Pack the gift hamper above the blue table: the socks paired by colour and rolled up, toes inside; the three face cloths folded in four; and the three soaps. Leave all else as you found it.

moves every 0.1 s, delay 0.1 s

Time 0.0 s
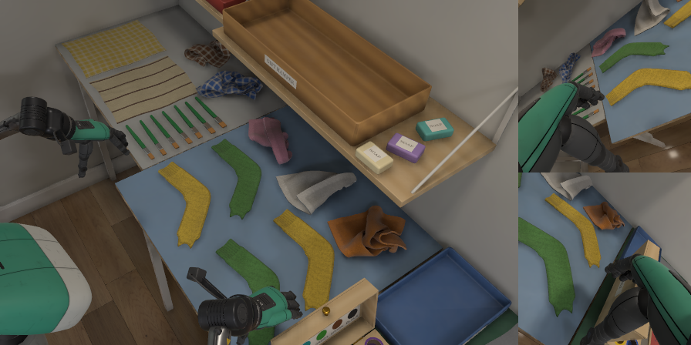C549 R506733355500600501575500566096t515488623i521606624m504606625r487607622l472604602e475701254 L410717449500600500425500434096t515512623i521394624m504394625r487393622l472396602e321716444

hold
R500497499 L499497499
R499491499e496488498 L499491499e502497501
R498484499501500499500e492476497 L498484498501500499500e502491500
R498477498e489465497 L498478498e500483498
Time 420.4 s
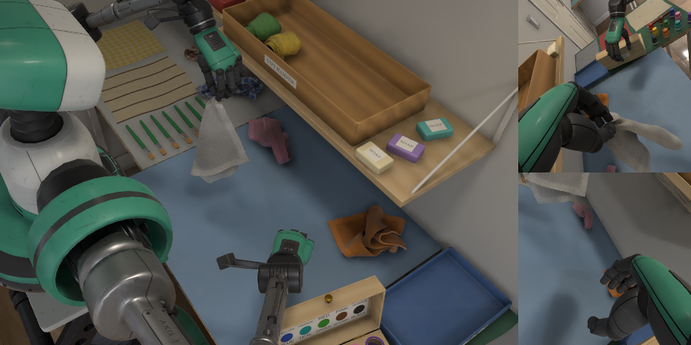C549 R517724382504598517523483596053t515513624i521580625m504581625r487581621l472583609e492635281 L479674461499600500433499575002t519458623i521441625m504441624r488446622l473444609e394662503

hold
hold
hold
hold
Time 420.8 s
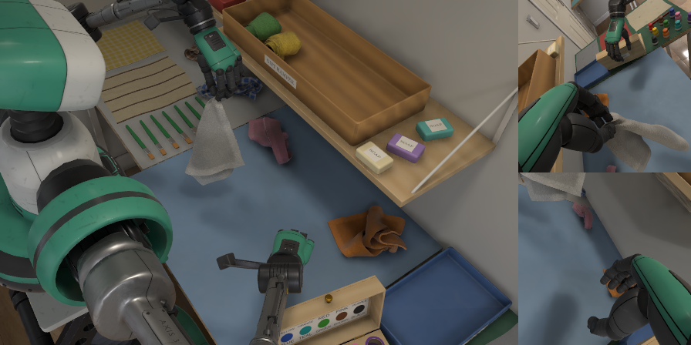C549 R517724382504598517523483596053t515513624i521580625m504581625r487581621l472583609e492635281 L479674461499600500433499575002t519458623i521441625m504441624r488446622l473444609e394662503

hold
hold
hold
hold
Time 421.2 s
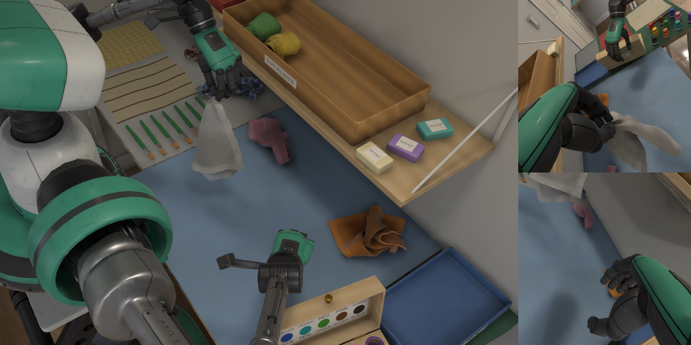C549 R517724382504598517523483596053t515513624i521580625m504581625r487581621l472583609e492635281 L479674461499600500433499575002t519458623i521441625m504441624r488446622l473444609e394662503

hold
hold
hold
hold
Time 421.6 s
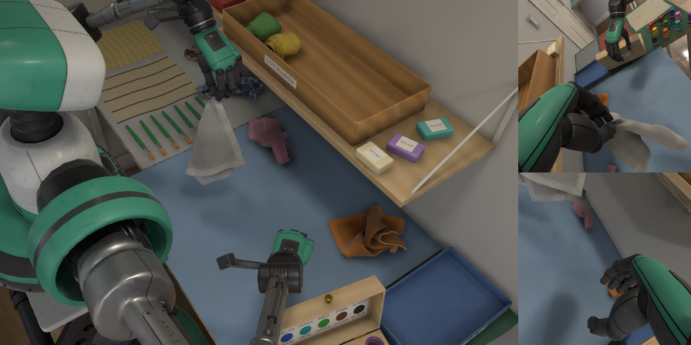C549 R517724382504598517523483596053t515513624i521580625m504581625r487581621l472583609e492635281 L479674461499600500433499575002t519458623i521441625m504441624r488446622l473444609e394662503

hold
hold
hold
hold
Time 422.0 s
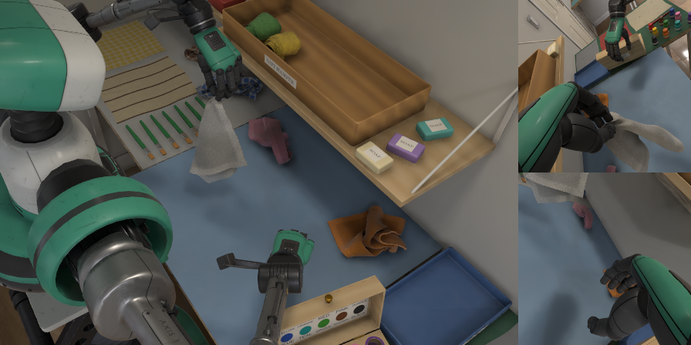C549 R517724382504598517523483596053t515513624i521580625m504581625r487581621l472583609e492635281 L479674461499600500433499575002t519458623i521441625m504441624r488446622l473444609e394662503

hold
hold
hold
hold
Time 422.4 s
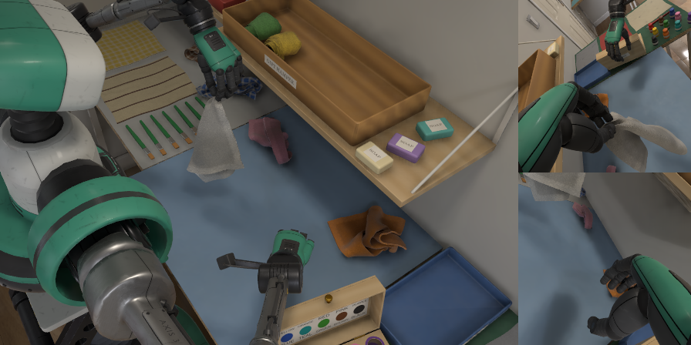C549 R517724382504598517523483596053t515513624i521580625m504581625r487581621l472583609e492635281 L479674461499600500433499575002t519458623i521441625m504441624r488446622l473444609e394662503

hold
hold
hold
hold
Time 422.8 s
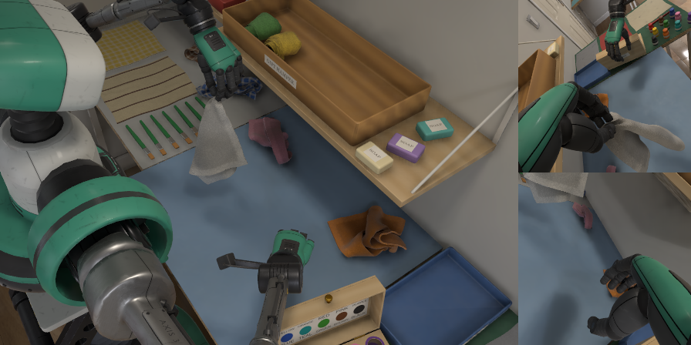C549 R517724382504598517523483596053t515513624i521580625m504581625r487581621l472583609e492635281 L479674461499600500433499575002t519458623i521441625m504441624r488446622l473444609e394662503

hold
hold
hold
hold
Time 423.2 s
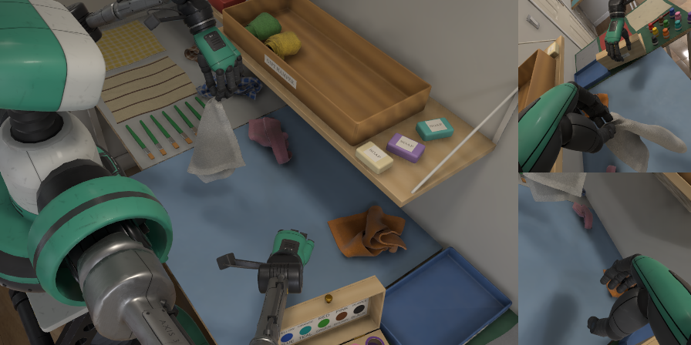C549 R517724382504598517523483596053t515513624i521580625m504581625r487581621l472583609e492635281 L479674461499600500433499575002t519458623i521441625m504441624r488446622l473444609e394662503

hold
hold
hold
hold
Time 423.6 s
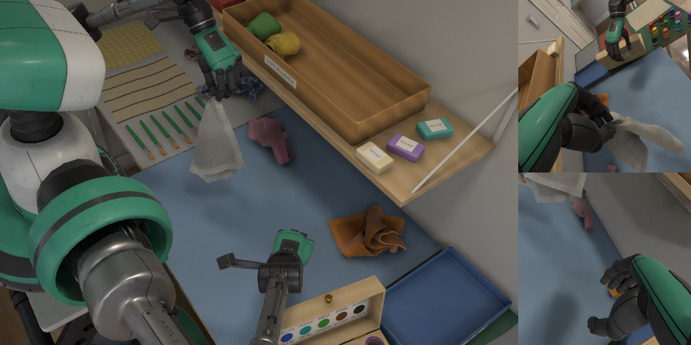C549 R517724382504598517523483596053t515513624i521580625m504581625r487581621l472583609e492635281 L479674461499600500433499575002t519458623i521441625m504441624r488446622l473444609e394662503

hold
hold
hold
hold
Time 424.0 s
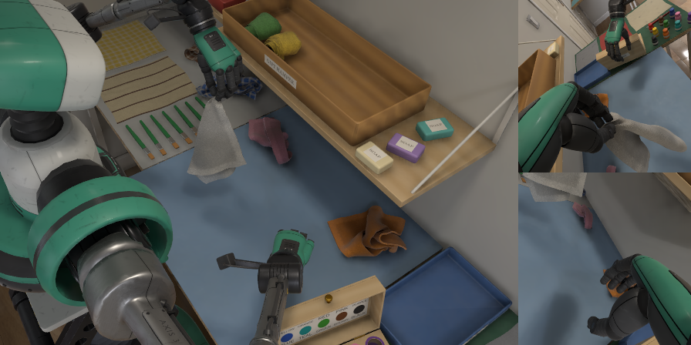C549 R517724382504598517523483596053t515513624i521580625m504581625r487581621l472583609e492635281 L479674461499600500433499575002t519458623i521441625m504441624r488446622l473444609e394662503

hold
hold
hold
hold
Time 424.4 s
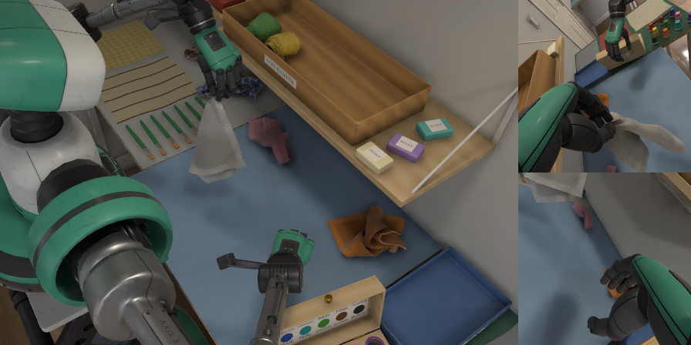C549 R517724382504598517523483596053t515513624i521580625m504581625r487581621l472583609e492635281 L479674461499600500433499575002t519458623i521441625m504441624r488446622l473444609e394662503

hold
hold
hold
hold
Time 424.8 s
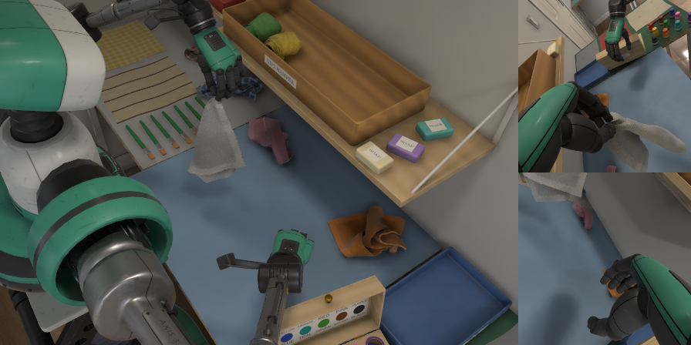C549 R517724382504598517523483596053t515513624i521580625m504581625r487581621l472583609e492635281 L479674461499600500433499575002t519458623i521441625m504441624r488446622l473444609e394662503

hold
hold
hold
hold
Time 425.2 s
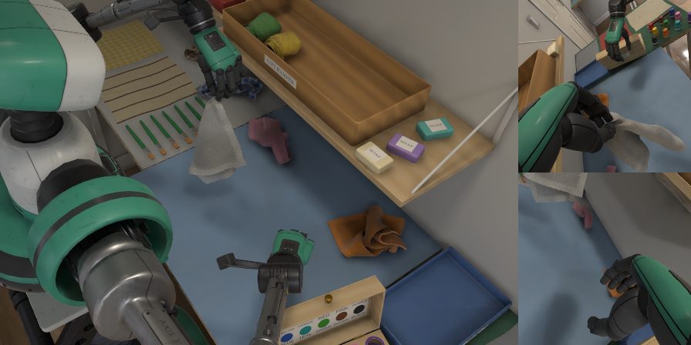C549 R517724382504598517523483596053t515513624i521580625m504581625r487581621l472583609e492635281 L479674461499600500433499575002t519458623i521441625m504441624r488446622l473444609e394662503

hold
hold
hold
hold
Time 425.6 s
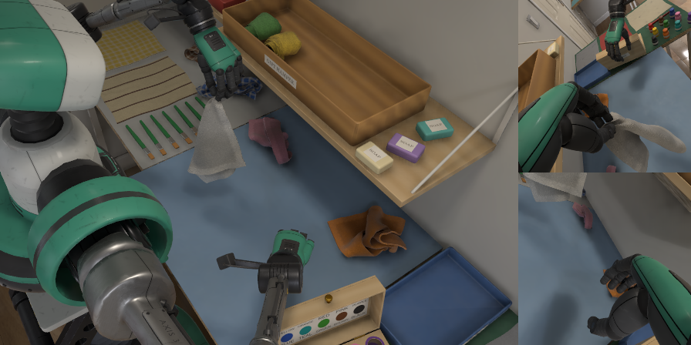C549 R517724382504598517523483596053t515513624i521580625m504581625r487581621l472583609e492635281 L479674461499600500433499575002t519458623i521441625m504441624r488446622l473444609e394662503

hold
L499499499500503500500
L499498499500506500500
L499496500500509500500
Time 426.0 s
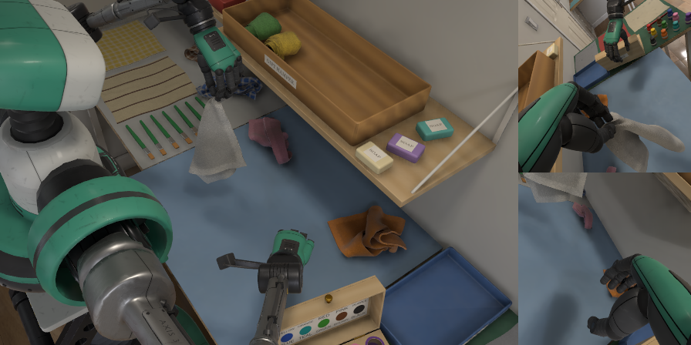C549 R517724382504598517523483596053t515513624i521580625m504581625r487581621l472583609e492635281 L479673461499600500437499577002t519458623i521441625m504441624r488446622l473444609e395662503

L499495500500511500500
L499495499500512500500
L499495499500512500500
L499494499500512500500
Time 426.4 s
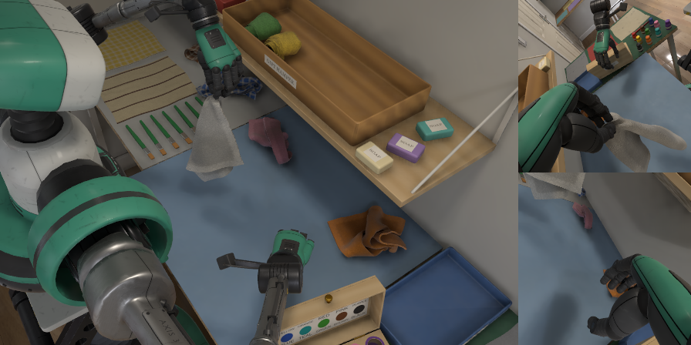C549 R517724382504598517523483596053t515513624i521580625m504581625r487581621l472583609e492635281 L479672461499600500450499587002t519458623i521441625m504442624r488446622l473444609e399662502

L498494499500512500500
L498495499500511500500
L499495499500512500500
L499495500500512500500
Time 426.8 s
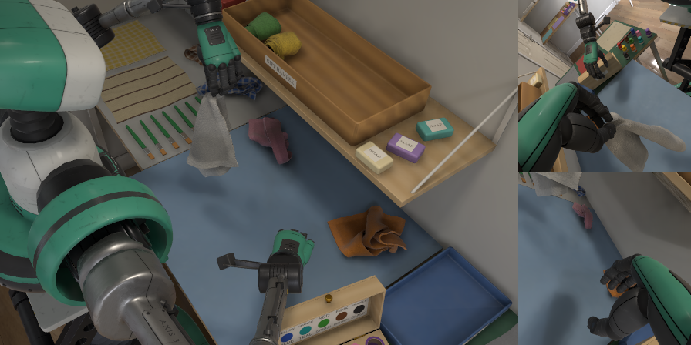C549 R517724382504598517523483596053t515513624i521580625m504581625r487581621l472583609e492635281 L478669460500600500466500594002t519458623i521441625m504442624r488446622l473444609e403662502

L499495499500512500500
L499495499500512500500
L498494499500512500500
L498495500500512501500
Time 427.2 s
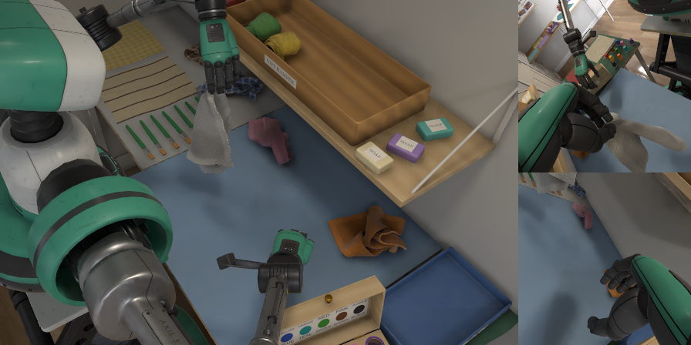C549 R517724382504598517523483596053t515513624i521580625m504581625r487581621l472583609e492635281 L478667460500600500483500599002t519458623i521441625m504442624r488446622l473444609e408661501

L498495499500512501500
L499495499500512500500
L499495499500511500500e506491499
L499496500500509500500e502488501
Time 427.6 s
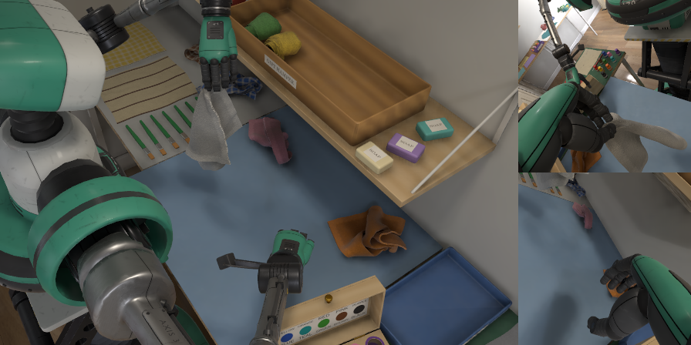C549 R517724382504598517523483596053t515513624i521580625m504581625r487581621l472583609e492635281 L477666460500600500498500600002t520458623i521441625m504442624r488446622l473444609e412660500

L499497500500507500500e501490501
R500500500
hold
hold
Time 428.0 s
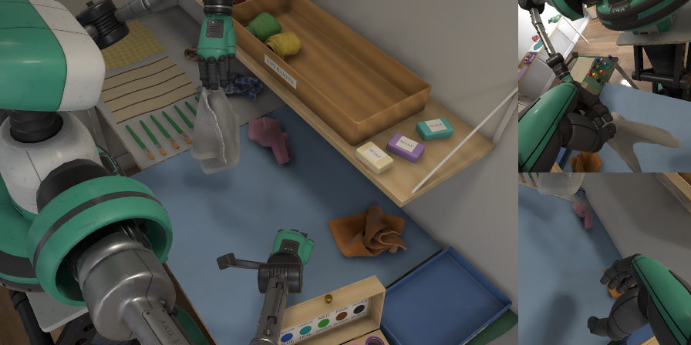C549 R517724382504598517523483596053t515513624i521580625m504581625r487581621l472583609e492635281 L477665460500600500507500600001t519458623i521441625m504442624r488446622l473444609e412657500

hold
hold
R500500501
R501500503501502502500
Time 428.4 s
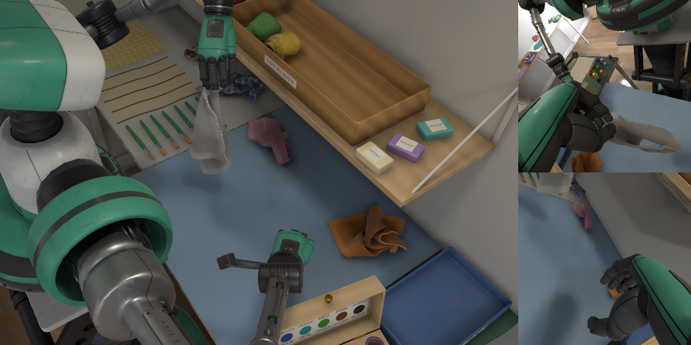C549 R517724382504598517523483596053t515513624i521580625m504581625r487581621l472583609e492635281 L477665460500600500507500600001t519458623i521441625m504442624r488446622l473444609e412657500

R502501508502504505500
R502503514504505508500
R502504520506507512500
R502504525508509515500
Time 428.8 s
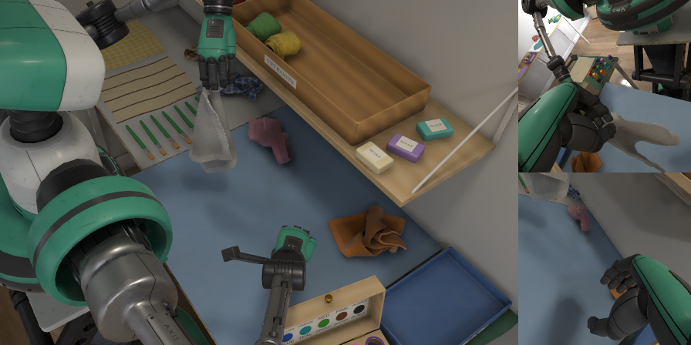C549 R517725386497598521530481593053t515513624i521580625m504581625r487581621l472583609e494640282 L477665460500600500507500600001t519458623i521441625m504442624r488446622l473444609e412657500

R500503531509509518500
R496502536510509521500
R493500540510508524500
R491497544511507526500
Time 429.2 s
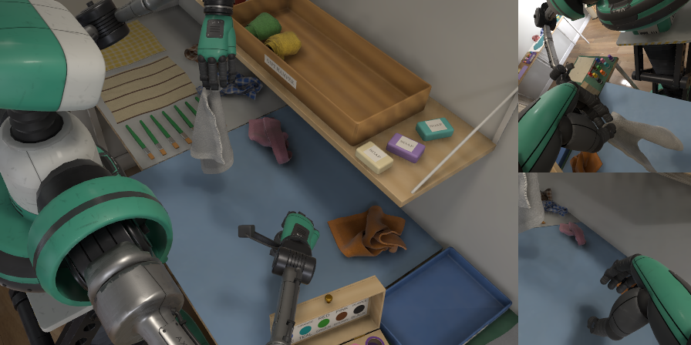C549 R515726403469588537550482585053t515513624i521580625m504581625r487581621l472583609e498663286 L477665460500600500507500600001t519458623i521441625m504442624r488446622l473444609e412657500

R488493546512505527500
R484490546511503528500
R482486544511501527500
R482483541511500525500
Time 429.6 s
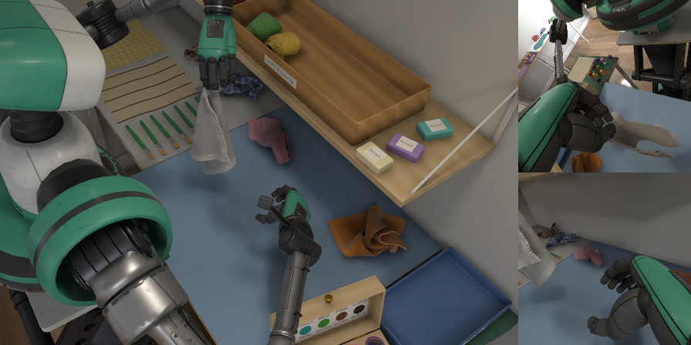C549 R507721423440562551560491580053t515513624i521580625m504581625r487581621l472583609e499683298 L477665460500600500507500600001t519458623i521441625m504442624r488446622l473444609e412657500

R483481536510499522500
R485482530508498519500
R488484523507498516500
R492488516505498511500
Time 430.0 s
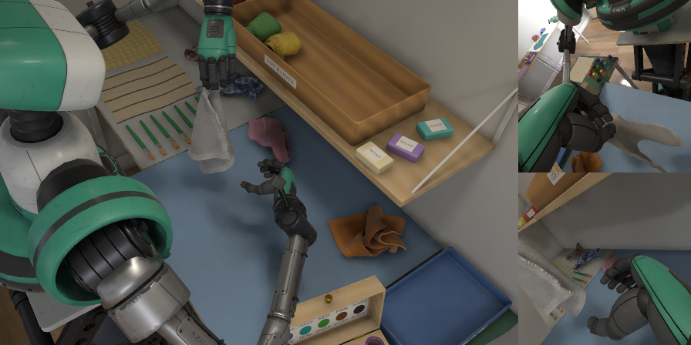C549 R500713436425535556559499581053t515513624i521580625m504581625r487581621l472583609e498694309 L477665460500600500507500600001t519458623i521441625m504442624r488446622l473444609e412657500

R495492509503499506500
R498496504
hold
R500500499500500500500
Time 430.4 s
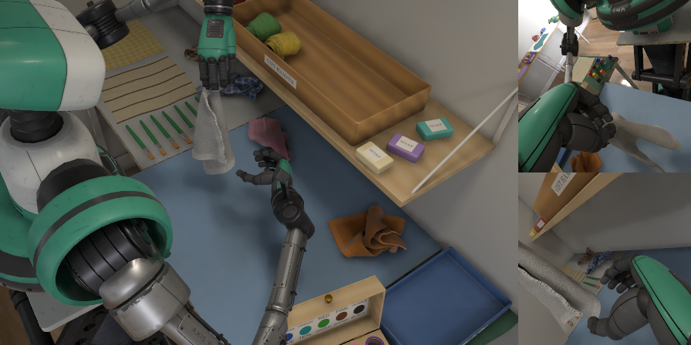C549 R499710439423530556559500581053t515513624i521580625m504581625r487581621l472583609e497696311 L477665460500600500507500600001t519458623i521441625m504442624r488446622l473444609e412657500

hold
hold
R500500500
hold
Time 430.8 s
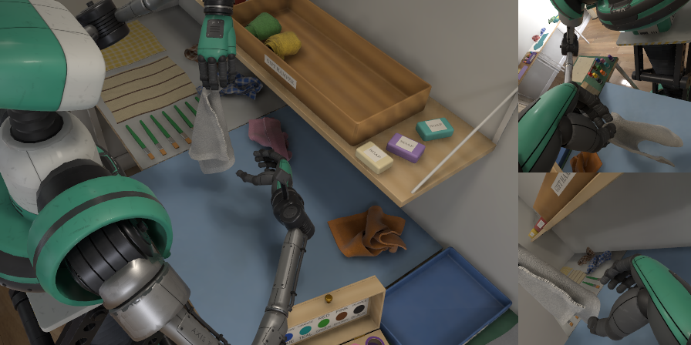C549 R499710438422529556558500581053t515513624i521580625m504581625r487581621l472583609e497696311 L477665460500600500507500600001t519458623i521441625m504442624r488446622l473444609e412657500

hold
hold
hold
hold
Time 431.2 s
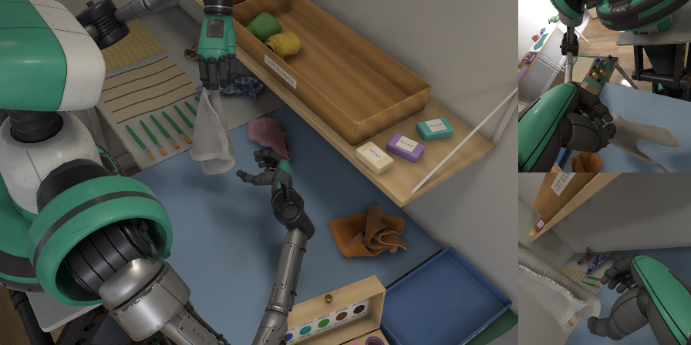C549 R499710438422529556558500581053t515513624i521580625m504581625r487581621l472583609e497696311 L477665460500600500507500600001t519458623i521441625m504442624r488446622l473444609e412657500

hold
hold
hold
hold
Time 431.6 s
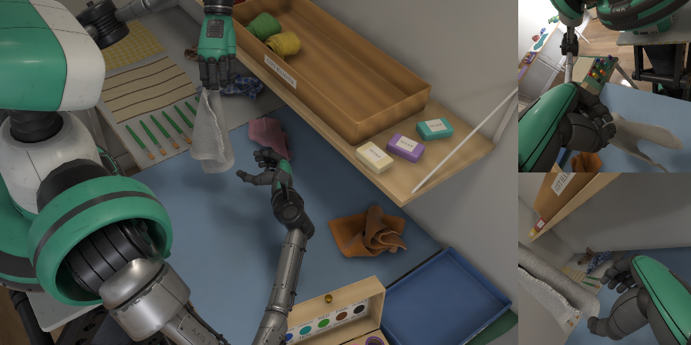C549 R499710438422529556558500581053t515513624i521580625m504581625r487581621l472583609e497696311 L477665460500600500507500600001t519458623i521441625m504442624r488446622l473444609e412657500

hold
hold
hold
hold
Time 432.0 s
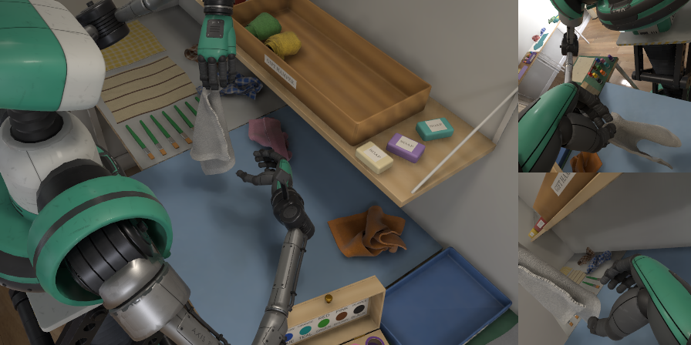C549 R499710438422529556558500581053t515513624i521580625m504581625r487581621l472583609e497696311 L477665460500600500507500600001t519458623i521441625m504442624r488446622l473444609e412657500

hold
hold
hold
hold
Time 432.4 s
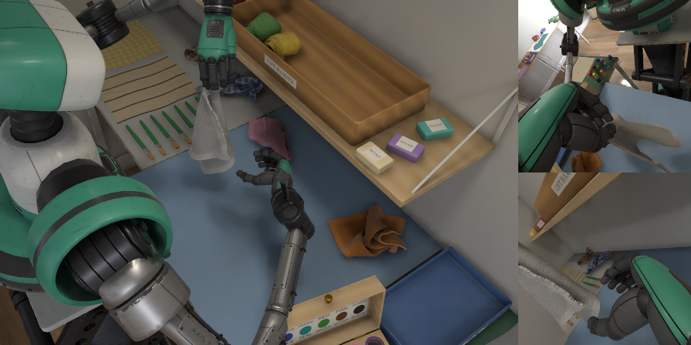C549 R499710438422529556558500581053t515513624i521580625m504581625r487581621l472583609e497696311 L477665460500600500507500600001t519458623i521441625m504442624r488446622l473444609e412657500

hold
hold
hold
hold
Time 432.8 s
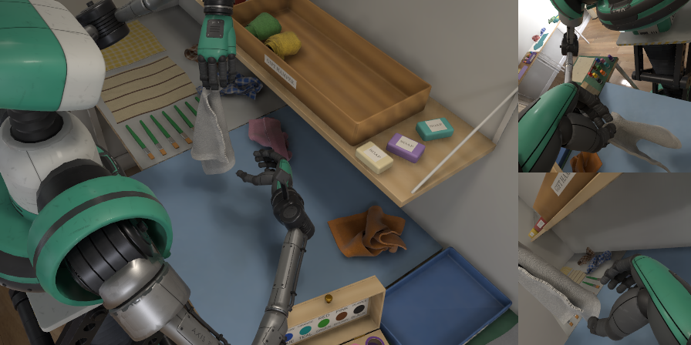C549 R499710438422529556558500581053t515513624i521580625m504581625r487581621l472583609e497696311 L477665460500600500507500600001t519458623i521441625m504442624r488446622l473444609e412657500

hold
hold
hold
hold
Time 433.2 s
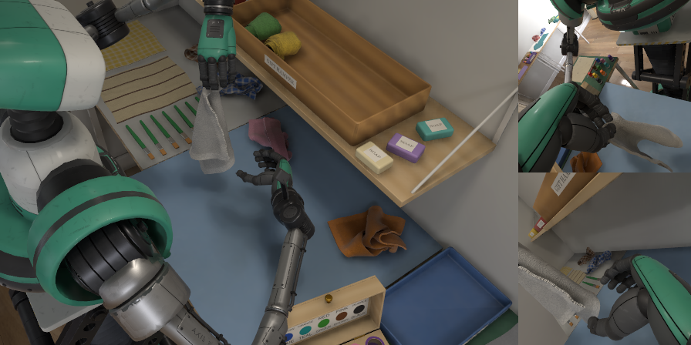C549 R499710438422529556558500581053t515513624i521580625m504581625r487581621l472583609e497696311 L477665460500600500507500600001t519458623i521441625m504442624r488446622l473444609e412657500

hold
R499499502500498500500t500502500i500499500m500499500r500499500l500498500
R498498504500496500500t500507500i500497500m500498500r500496500l500496500
R497498506500494500500t500504500i500496500m500496500l500496500
R497498507500493500500t500504500m500498500r500494500l500495500
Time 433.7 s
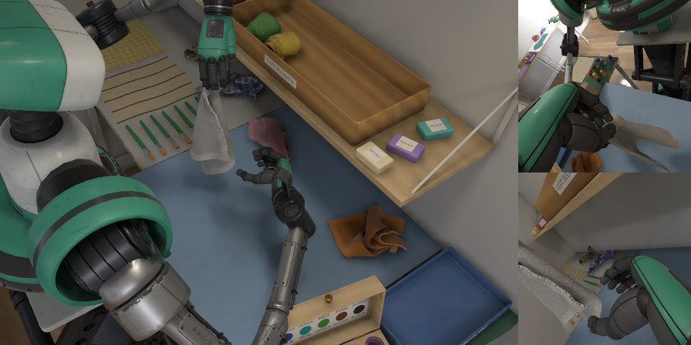C549 R498710439420529553555500583047t515517624i521578625m504579625r487579621l472580609e498697314 L477665460500600500507500600001t519458623i521441625m504442624r488446622l473444609e412657500

R496497507500492500500t500501500m500498500r500498500l500498500
R496497507500491500500t500504500i500495500m500495500r500495500l500495500
R496498507500491500500t500504500
R496498508500491500500t500504500i500495500m500495500r500495500l500495500
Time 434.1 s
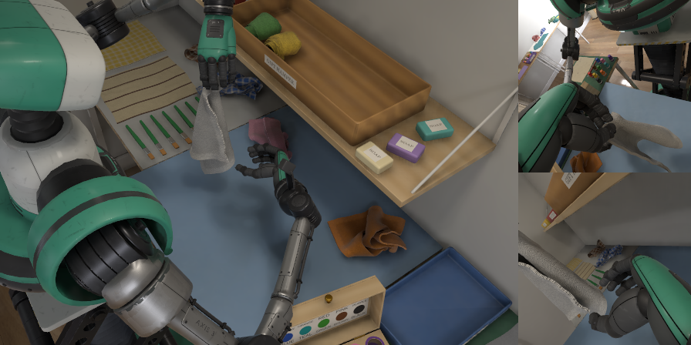C549 R497709442415529544546500589041t515519624i521575625m504576625r487575621l473576609e499698319 L477665460500600500507500600001t519458623i521441625m504442624r488446622l473444609e412657500

R496499507500492500500t500504500i500495500m500495500r500496500l500496500
R496499507500492500500t500504500i500495500m500495500r500496500l500495500
R496499506500492499500t500504500i500496500m500495500r500497500l500497500
R495499506500494500500i500499500m500499500
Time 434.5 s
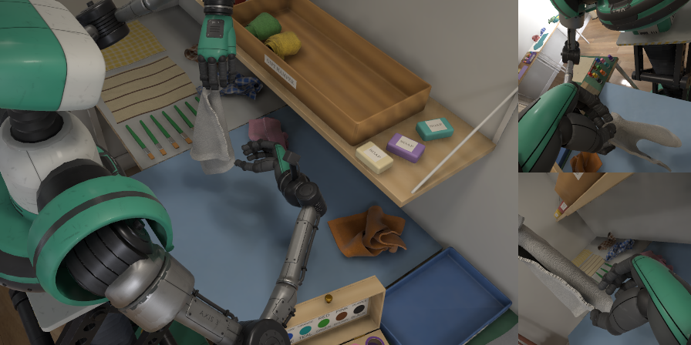C549 R495709445410529532533500594028t515525624i521568625m504568625r487568621l473569609e502699328 L477665460500600500507500600001t519458623i521441625m504442624r488446622l473444609e412657500

R494500505500497500500t500508498i500496499m500498499
R494500505t500502500i500499500m500499500
R493500504t500505499i500497500m500498500
R492501503t500499500i500501500m500500501
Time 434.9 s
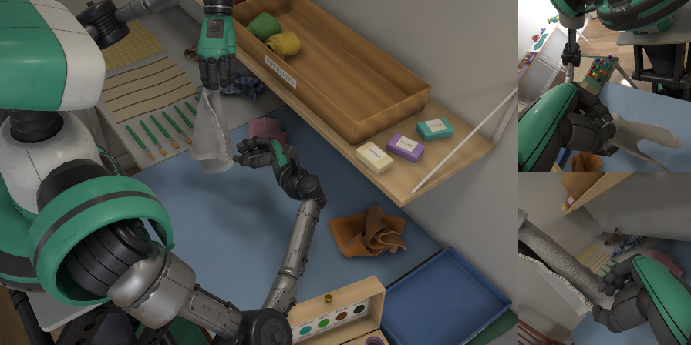C549 R492709447408529528529500596021t515530624i521565625m504566625r487567621l473569609e502700331 L477665460500600500507500600001t519458623i521441625m504442624r488446622l473444609e412657500

R492502502t500497500i500501500
R491503502
R491503501t500498501
R491503501m500500499
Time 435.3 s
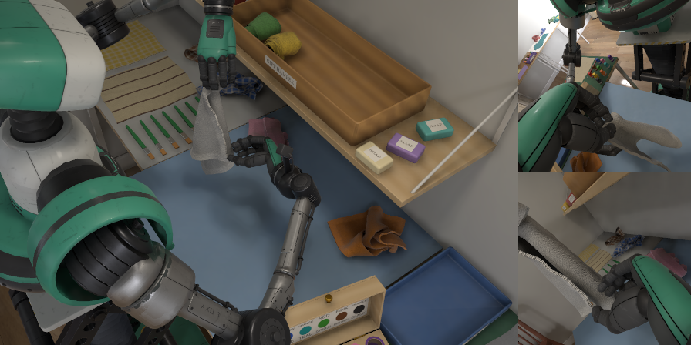C549 R489710448409529528529500596023t515528624i521566625m504566626r487567621l473569609e501701331 L477665460500600500507500600001t519458623i521441625m504442624r488446622l473444609e412657500

R493502500
R494502500
hold
hold
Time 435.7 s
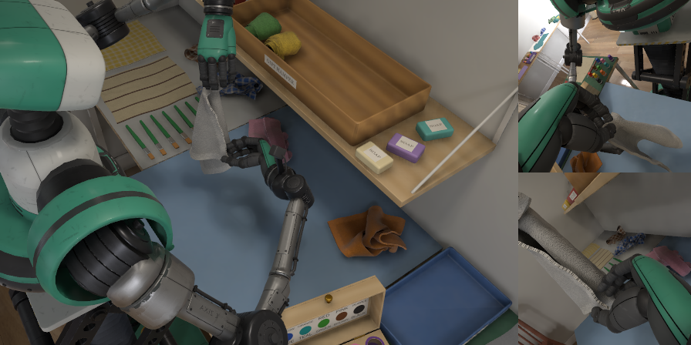C549 R486711448409529528529500596023t515528625i521566625m504566625r487567621l473569609e500701330 L477665460500600500507500600001t519458623i521441625m504442624r488446622l473444609e412657500

hold
hold
hold
hold
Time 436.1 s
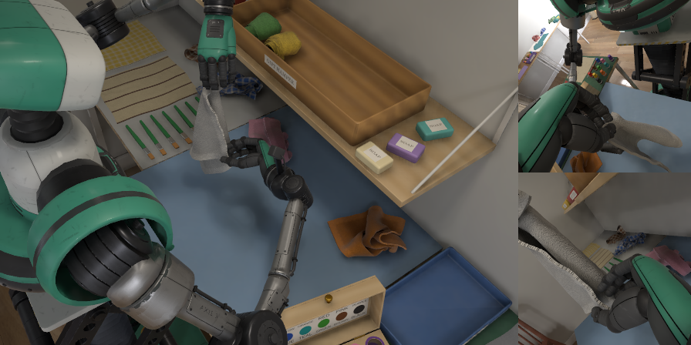C549 R486711448409529528529500596023t515528625i521566625m504566625r487567621l473569609e500701330 L477665460500600500507500600001t519458623i521441625m504442624r488446622l473444609e412657500

hold
hold
hold
hold
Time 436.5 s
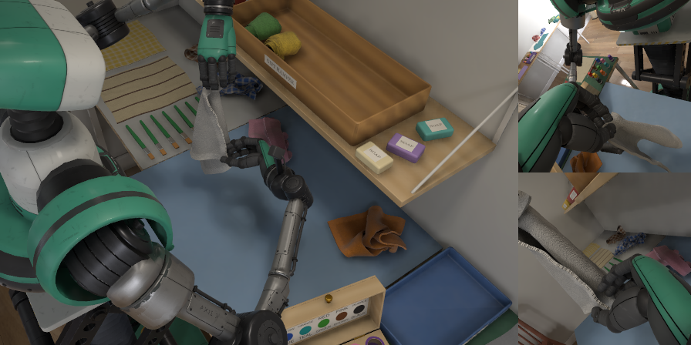C549 R486711448409529528529500596023t515528625i521566625m504566625r487567621l473569609e500701330 L477665460500600500507500600001t519458623i521441625m504442624r488446622l473444609e412657500

hold
hold
R498500500
R497501499t500501499i500501500m500501500r500499500l500499500
R496501499t500501500i500500501m500499501
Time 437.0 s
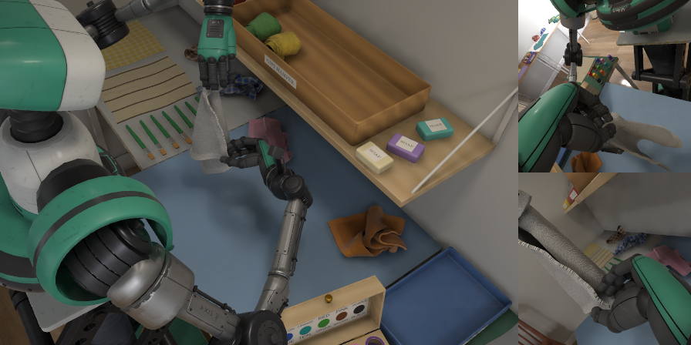C549 R485711448409529528529500596023t515528624i521566625m504566625r487567621l473569609e500701330 L477665460500600500507500600001t519458623i521441625m504442624r488446622l473444609e412657500

R495501499i500499500m500499500
R494501499t500504500r500495500l500495500
R493501499t499500500r500498500l500498500
R493500499t500504499i500497500m500499500r500495500l500495500e501499498
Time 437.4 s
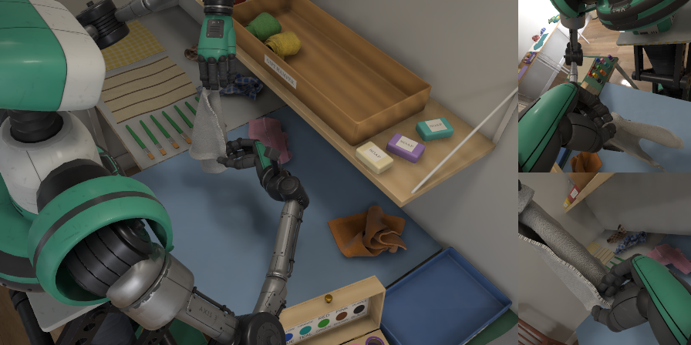C549 R483712448409529528529500596020t515530624i521565625m504565625r487563621l473565609e499702329 L477665460500600500507500600001t519458623i521441625m504442624r488446622l473444609e412657500

R493500499t499500500i500498500m500498500r500501500l500501500e501498498
R494500500t500503499i500499500m500499500r500498500l500498500e500499499
R494500500t500499500m500499500r500502500l500502500e499500499
R495500500t501502500i500499500r500496500l500496500
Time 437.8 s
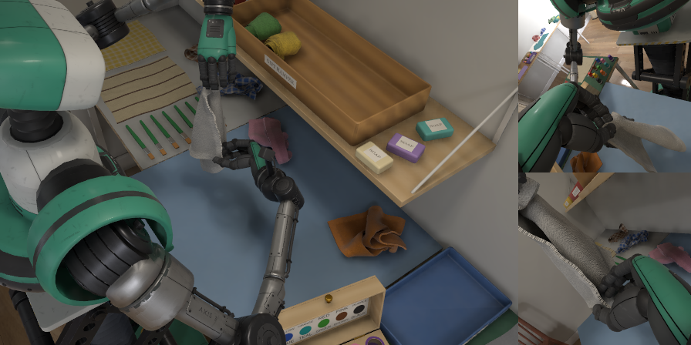C549 R480712447409529528529500596016t515532624i521563625m504564625r487562621l473564609e499701329 L477665460500600500507500600001t519458623i521441625m504442624r488446622l473444609e412657500

R496500499t501506499i500496499m500499500
Rt501512497i500493498m500497499
Rt501509497r500498500l500498500
Rt500502499i500498500
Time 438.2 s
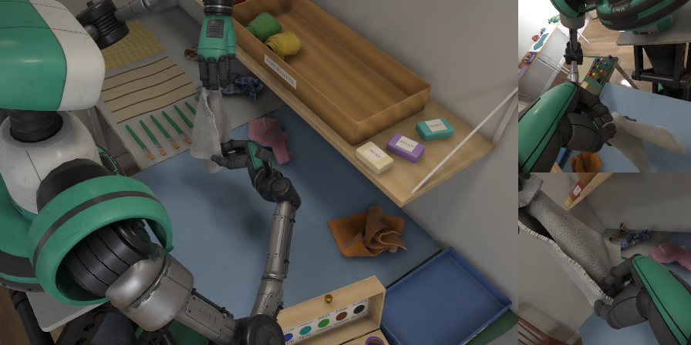C549 R479712447409529528529500596004t516541622i521557624m504561624r487558621l473560609e499701328 L477665460500600500507500600001t519458623i521441625m504442624r488446622l473444609e412657500

Rt500498501i500501501r500499500l500499500
Rt499496502i500502501m500501501
Rr500499500l500499500
Rt500503499i500498499m500499500r500498500l500498500
